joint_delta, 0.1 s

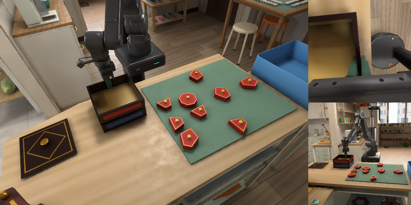R joints 34 32 104 -2 44 57, 352 -286 79, -1 -2 -100, -100 1 1, 8. Torso joints 473. Base. Camera 1037 -361 616, -64 28 -72, 45 89 -6

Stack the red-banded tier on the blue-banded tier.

R498498502505493498492 B500500500
